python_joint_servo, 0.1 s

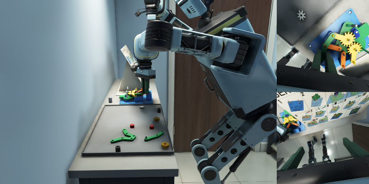R joints 158 40 -88 107 -54 105 -107, 398 -170 1145, 0 0 -100, 0 -100 0, 110. L joints 136 26 -107 114 98 -75 124, 435 77 877, 0 0 -100, 63 -78 0, 12. Torso joints 356. Base. Camera 406 1185 1181, 6 -96 -27, -100 -5 -3
right.servo_j([2.764, 0.694, -1.533, 1.874, -0.934, 1.835, -1.865])
right.gripper.move(0.110)
left.servo_j([2.368, 0.451, -1.868, 1.984, 1.714, -1.314, 2.156])
left.gripper.move(0.012)
torso.move(0.356)
base.move(0.000, 0.000, 0.000)

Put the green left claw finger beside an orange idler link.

left.gripper.move(0.027)
